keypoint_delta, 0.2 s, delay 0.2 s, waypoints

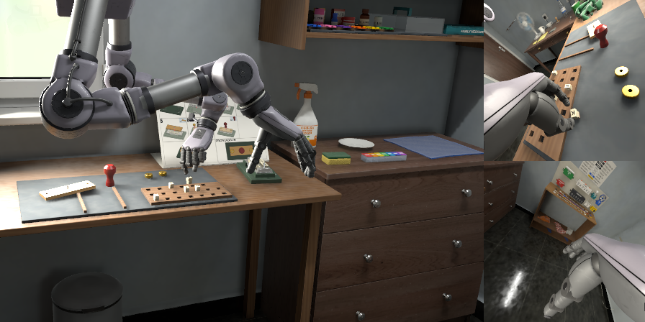R 97 341 1088, 0 100 0, 99 0 15, 96, tips 15 -12 123, 26 105 124, 5 106 125, -16 106 122, -40 102 103. L -132 552 1699, 0 100 0, 46 0 89, 13, tips 15 -27 125, 22 -66 125, 5 -44 74, -11 -40 66, -27 -37 60. Base. Camera 1413, 2 29 96, 100 -6 0

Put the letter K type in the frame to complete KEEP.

R500500500t500500500 L496510495500500504496500496t500500500i500500500m500500499r500499500l500500500 B500500500
